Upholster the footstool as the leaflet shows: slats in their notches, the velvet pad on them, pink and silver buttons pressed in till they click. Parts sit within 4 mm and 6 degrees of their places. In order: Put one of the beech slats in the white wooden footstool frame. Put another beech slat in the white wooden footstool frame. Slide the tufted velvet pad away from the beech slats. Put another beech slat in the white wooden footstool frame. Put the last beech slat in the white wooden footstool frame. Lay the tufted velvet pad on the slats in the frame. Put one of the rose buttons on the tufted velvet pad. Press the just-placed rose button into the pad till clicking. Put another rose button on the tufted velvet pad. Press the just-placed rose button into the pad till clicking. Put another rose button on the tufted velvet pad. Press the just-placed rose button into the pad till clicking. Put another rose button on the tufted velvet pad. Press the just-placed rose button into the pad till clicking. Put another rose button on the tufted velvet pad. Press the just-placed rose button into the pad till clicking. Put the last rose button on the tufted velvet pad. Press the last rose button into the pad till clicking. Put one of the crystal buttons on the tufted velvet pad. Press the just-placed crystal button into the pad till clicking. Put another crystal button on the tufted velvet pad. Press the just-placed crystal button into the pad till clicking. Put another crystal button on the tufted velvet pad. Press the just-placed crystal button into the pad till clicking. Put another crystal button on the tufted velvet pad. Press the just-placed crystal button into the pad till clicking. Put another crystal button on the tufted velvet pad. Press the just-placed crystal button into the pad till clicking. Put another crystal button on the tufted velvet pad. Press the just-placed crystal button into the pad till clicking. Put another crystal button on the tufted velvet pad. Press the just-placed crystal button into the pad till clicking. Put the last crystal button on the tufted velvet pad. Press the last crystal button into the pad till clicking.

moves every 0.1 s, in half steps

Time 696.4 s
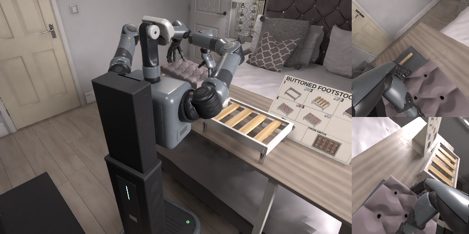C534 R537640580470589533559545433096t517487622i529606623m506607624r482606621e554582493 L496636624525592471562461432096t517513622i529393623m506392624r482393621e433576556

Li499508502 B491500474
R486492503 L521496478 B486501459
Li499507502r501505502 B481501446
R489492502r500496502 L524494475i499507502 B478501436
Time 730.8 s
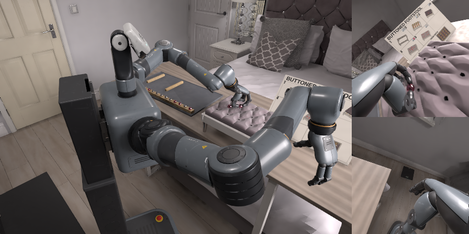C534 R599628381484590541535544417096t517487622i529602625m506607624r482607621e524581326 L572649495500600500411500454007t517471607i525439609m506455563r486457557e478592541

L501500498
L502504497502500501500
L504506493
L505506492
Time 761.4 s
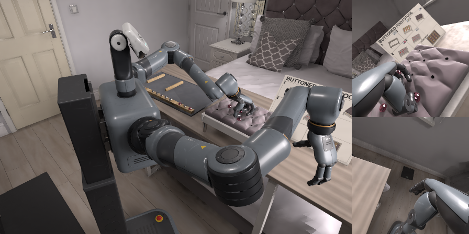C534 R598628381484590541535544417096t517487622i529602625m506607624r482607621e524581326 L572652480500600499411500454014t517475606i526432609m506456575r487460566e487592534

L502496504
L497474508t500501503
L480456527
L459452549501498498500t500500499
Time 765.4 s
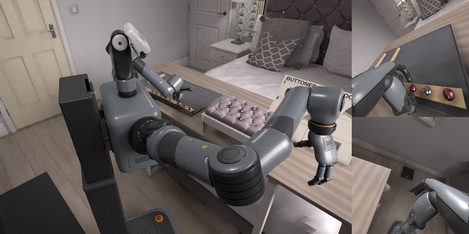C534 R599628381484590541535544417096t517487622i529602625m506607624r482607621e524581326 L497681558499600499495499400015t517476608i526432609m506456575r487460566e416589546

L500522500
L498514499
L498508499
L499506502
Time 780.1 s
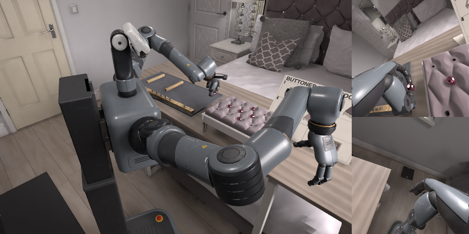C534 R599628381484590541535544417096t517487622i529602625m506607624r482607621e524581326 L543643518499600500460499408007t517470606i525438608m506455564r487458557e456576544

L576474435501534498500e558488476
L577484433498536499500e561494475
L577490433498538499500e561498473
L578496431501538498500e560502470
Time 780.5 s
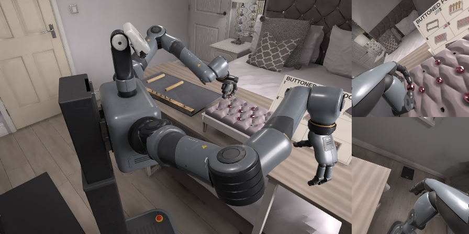C534 R599628381484590541535544417096t517487622i529602625m506607624r482607621e524581326 L560640503498600500436499423007t517470606i525438608m506455564r487458557e470574538

L580498432501536498500e561506468
L580500432499534497500e561508465
L581502431499534497500e561514461
L581504431501532498500e560516455
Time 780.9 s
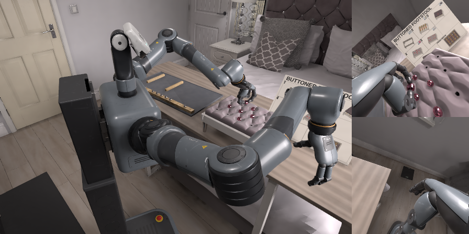C534 R599628381484590541535544417096t517487622i529602625m506607624r482607621e524581326 L577640487499600500418499442007t517470606i525438608m506455564r487458557e484576530

L580506432501528498500e559516450
L576514435499520497500e559520445
L570522440499514497500e556526443
L548534459
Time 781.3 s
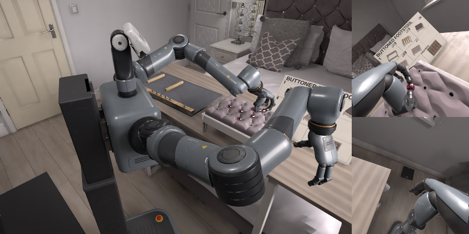C534 R599628381484590541535544417096t517487622i529602625m506607624r482607621e524581326 L592643474499600501411499454007t517470606i525438608m506455564r487458557e497580517

L524542482
L508530498
L501512503
hold
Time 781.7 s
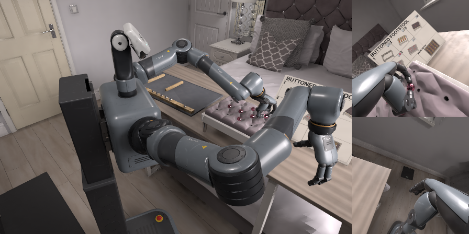C534 R599628381484590541535544417096t517487622i529602625m506607624r482607621e524581326 L595649472499600500411500454007t517470606i525438608m506455564r487458557e501584514

hold
hold
L501502498
L502504497
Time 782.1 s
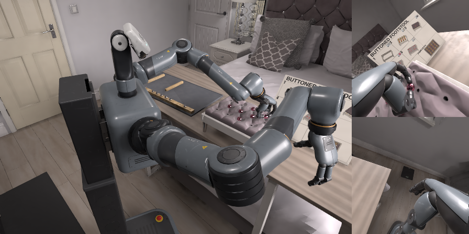C534 R599628381484590541535544417096t517487622i529602625m506607624r482607621e524581326 L595649471500600500411500454007t517470606i525438608m506455564r487458557e501584514

L502506494
L503508492498500499500
L500510496
L500510500
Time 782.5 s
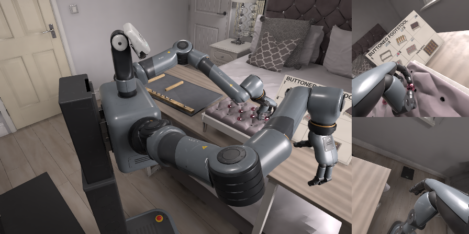C534 R599628381484590541535544417096t517487622i529602625m506607624r482607621e524581326 L596651470500600500411500454007t517470606i525438608m506455564r487458557e501585514

L499508502
L500506500
L500506500
L500506500
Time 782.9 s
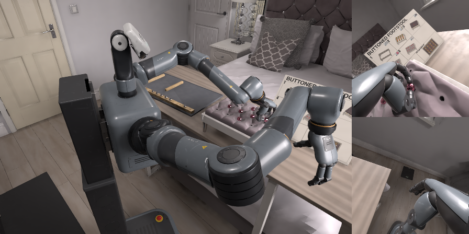C534 R599628381484590541535544417096t517487622i529602625m506607624r482607621e524581326 L596652470500600500411500454007t517470606i525438608m506455564r487458557e502586514

L500508500
L500508500
hold
L498502499
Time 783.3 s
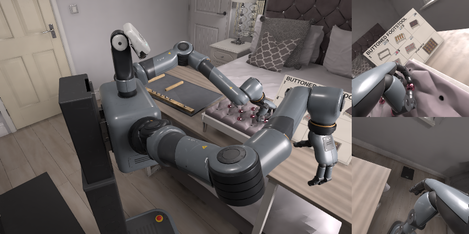C534 R599628381484590541535544417096t517487622i529602625m506607624r482607621e524581326 L596654470500600500411500454007t517470606i525438608m506455564r487458557e502587514

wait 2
Lt501495499i499506498
L500502500t501498499i500502499
Lt500501500i500499500
L500502500t500501500
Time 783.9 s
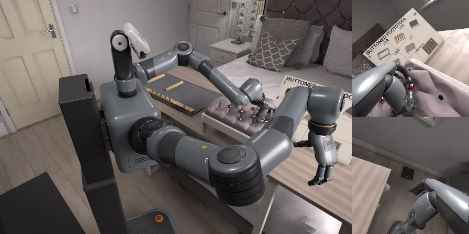C534 R599628381484590541535544417096t517487622i529602625m506607624r482607621e524581326 L596654470500600500411500454008t517470607i525438609m506455564r487458557e502587514

Lt500502500i500498500
L500498500t500503501i500498500
L500488500t500504501i500496500
L500480500t500503500m500501502r500501502
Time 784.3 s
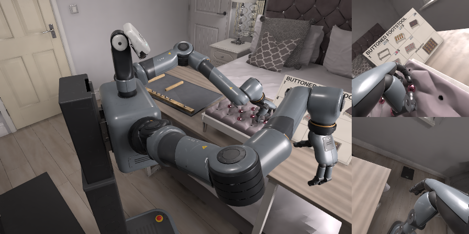C534 R599628381484590541535544417096t517487622i529602625m506607624r482607621e524581326 L596653470500600499411500454012t517474607i526435609m506455564r487458557e502587514

L508482505m500501505r500501505
L518490512i500499500m500500506r500501505e503494492
L522498514m500500506r500501506
L520504513m500500506r500501505
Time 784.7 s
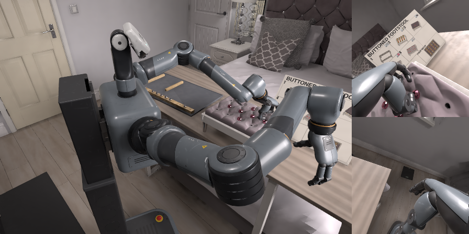C534 R599628381484590541535544417096t517487622i529602625m506607624r482607621e524581326 L599651472500600499411500454015t517475607i526432609m506456570r487459563e502586512

L512516508
L503522502501500498500m500500503r500500502
L500520500t501501501
L499518502
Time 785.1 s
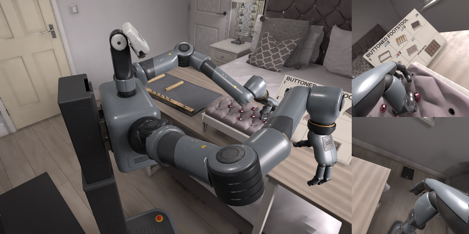C534 R598628381484590541535544417096t517487622i529602625m506607624r482607621e524581326 L601653473501600500411501454014t517474606i526432609m506456575r487460566e503588512

hold
Lt500502503
L502514501
L501496503
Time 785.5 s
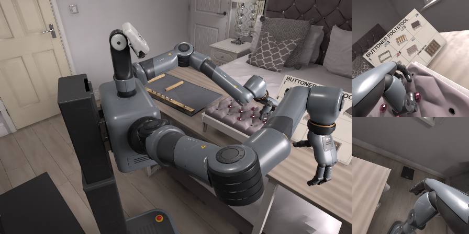C534 R598628381484590541535544417096t517487622i529602625m506607624r482607621e524581326 L601652473501600499411500454014t517475606i526432609m506456575r487460566e503588512

L496476507t500502503
L475462524
L449460546t500500499e456462550
L433472564500500500500
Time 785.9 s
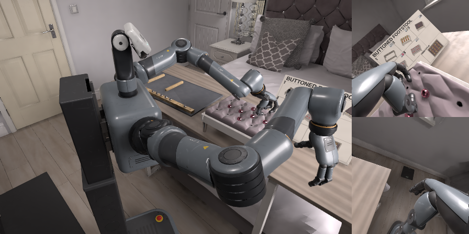C534 R599629381484590541535544417096t517487622i529602625m506607624r482607621e524581326 L595646478501600500411501454016t517476609i526432609m506456575r487460566e498582518

L426486571t500499499
L424496573499494502500
L424500573499488502500e427486558
L423502574499486502500e427488550
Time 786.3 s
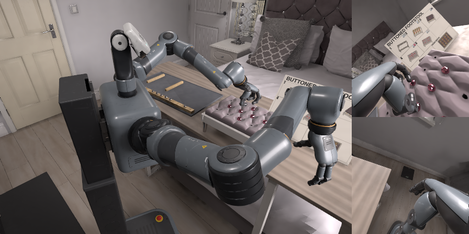C534 R599628381484590541535544417096t517487622i529602625m506607624r482607621e524581326 L581644492501600500412501452015t517476608i526432609m506456575r487460566e482579533

L421500575501484503500e423490545
L421500575501484503500
L423502574499484502500
L423504574499480502500
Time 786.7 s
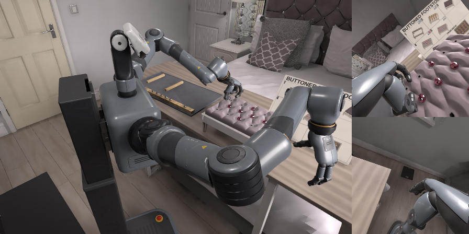C534 R599628381484590541535544417096t517487622i529602625m506607624r482607621e524581326 L562644510501600500420501441015t517476608i526432609m506456575r487460566e464578543

L422506573501480503500
L423508572501480503500
L423510574500480500500e419506512
L423514574500480500500
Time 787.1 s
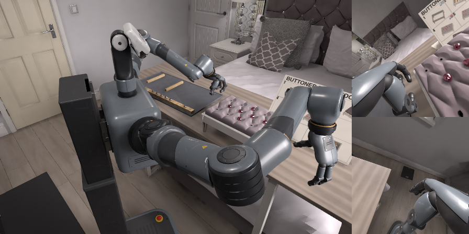C534 R599628381484590541535544417096t517487622i529602625m506607624r482607621e524581326 L545646527501600500430501429015t517476608i526432609m506456575r487460566e445580548

L424514573501478503500
L423514572501478503500
L423516572499478502500
L424516573500478500500
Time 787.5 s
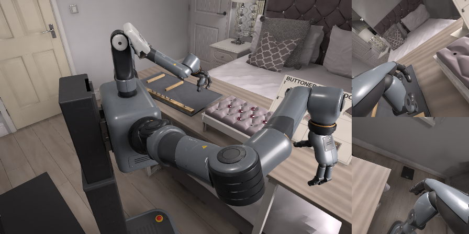C534 R599628381484590541535544417096t517487622i529602625m506607624r482607621e524581326 L530649541501600500441500420015t517476608i526432609m506456575r487460566e427584548

L424514573502478501500
L423514572501476503500
L421514570499476502500
L420516568500478500500
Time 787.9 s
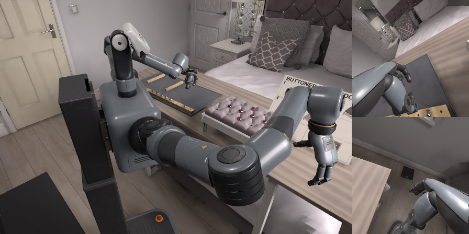C534 R599628381484590541535544417096t517487622i529602625m506607624r482607621e524581326 L511652559500600500458500409015t517476608i526432609m506456575r487460566e411587543

L420516565502478501500e440512471
L417516565502478501500e444516469
L417514563500480500500
L416516560500480500500
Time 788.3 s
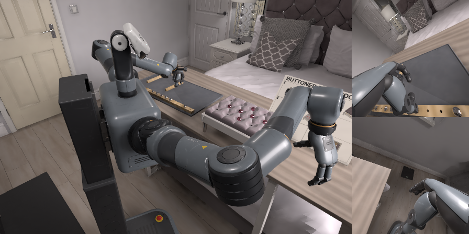C534 R599628381484590541535544417096t517487622i529602625m506607624r482607621e524581326 L494656573500600500473500404015t517476608i526432609m506456575r487460566e397589536

L413516561502478501500
L413516561501480503500
L414516559499482502500e467508469
L414516559500482500500e471510472
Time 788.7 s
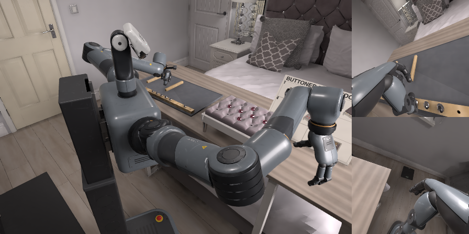C534 R599628381484590541535544417096t517487622i529602625m506607624r482607621e524581326 L475659587500600500488500401015t517476608i526432609m506456575r487460566e389590528

L413514561502482501500e476506475
L413516561502482501500e483500479
L414516559500484500500e490484482
L414516559500484500500
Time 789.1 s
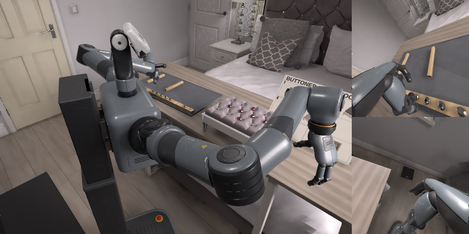C534 R599628381484590541535544417096t517487622i529602625m506607624r482607621e524581326 L458662598500600500500500400015t517476608i526432609m506456575r487460566e385590523

L415514557502486501500e502484494
L414516559502490501500e503478495
L414518559
L418522557e508488505
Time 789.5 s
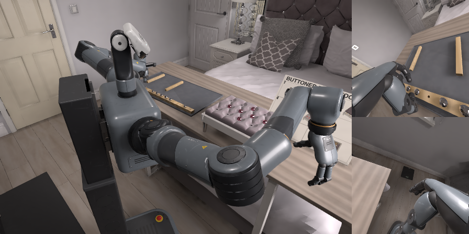C534 R599628381484590541535544417096t517487622i529602625m506607624r482607621e524581326 L437667613500600500509500400015t517476608i526432609m506456575r487460566e385586523

L424528551e516486513
L448536533e517494518
L472540518e519496519
L491526506e515494514
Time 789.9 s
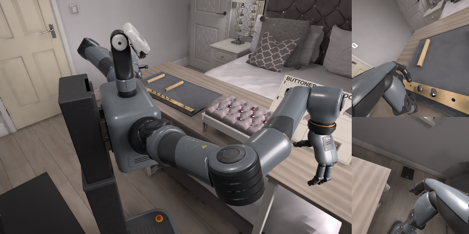C534 R598628381484590541535544417096t517487622i529602625m506607624r482607621e524581326 L425674622500600500509500400015t517475608i526432609m506456575r487460566e389584526

L497510501e508492505
hold
hold
hold
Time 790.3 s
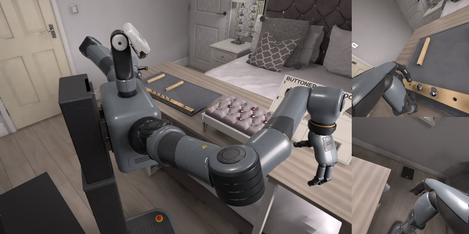C534 R599628381484590541535544417096t517487622i529602625m506607624r482607621e524581326 L425676622500600500509500400015t517476608i526432609m506456575r487460566e390583527

hold
L513504506497498501500
L522510510
L516516505498498499500
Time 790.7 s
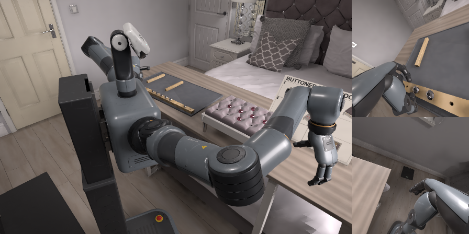C534 R599628381484590541535544417096t517487622i529602625m506607624r482607621e524581326 L428677623500600499510499400015t517475608i526432609m506456575r487460566e392583529

L504520500
L500522500500500500500
L500524500
L498522499
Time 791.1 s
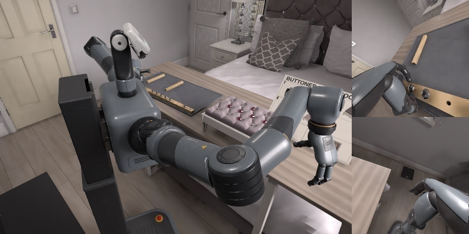C534 R598628381484590541535544417096t517487622i529602625m506607624r482607621e524581326 L428682623500600499510499401015t517476608i526432609m506456575r487460566e394584532

L500516500
L500508500
hold
L500504500
Li500499501
Lt500498501i500502501
Lt500496500i500504500
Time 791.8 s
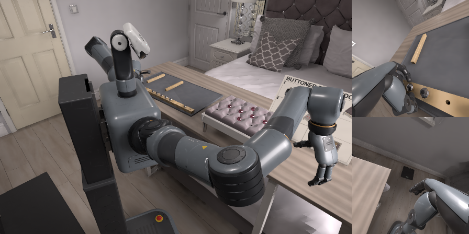C534 R599628381484590541535544417096t517487622i529602625m506607624r482607621e524581326 L428683623500600499510499401014t517475607i526432609m506456575r487460566e395585532

Lt500495500i500505500
Li500505500
Li500500501
Lt500503500
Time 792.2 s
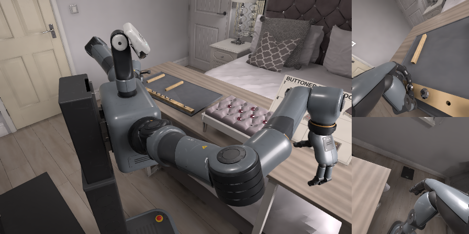C534 R599628381484590541535544417096t517487622i529602625m506607624r482607621e524581326 L428683623500600499510499401008t517471607i525436609m506456575r487460566e395585532

Lt500500499i500502499m500500499r500500499
Lt501497499i500506498m500500497r500500497
L500502500t501494498i500507497
L501488498t501494498i500506498m500500497r500500497
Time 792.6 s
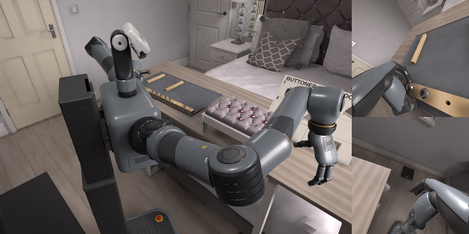C534 R599628381484590541535544417096t517487622i529602625m506607624r482607621e524581326 L428684623500600499510499401007t517471607i525438608m506456572r487460564e395585532

L502470497t501493498i500506498m500500497r500500497
L514450490m500500497r500500497
L531440477i500507497m500500497r500500497
L554448461i499508497m500500497r500500497e479496477
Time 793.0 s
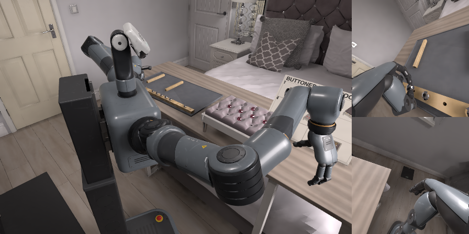C534 R598628381484590541535544417096t517487622i529602625m506607624r482607621e524581326 L431674620500600499510499401006t517470607i525438608m506456569r487460560e391583528

L574460448500504500500m500500497
L585470443500510500500m500500497r500499498
L586478441498516499500
L587480439498520499500t501493498m500499498r500499499
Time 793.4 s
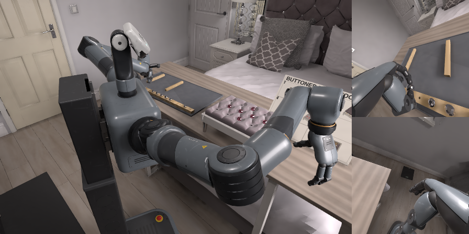C534 R599628381484590541535544417096t517487622i529602625m506607624r482607621e524581326 L449667608500600499503499400006t517470607i525439609m506456565r487459558e389582525

L587480439500522500500
L587480439500524500500r500499499e503506507
L587480439498526499500e505510510
L586480441498526499500
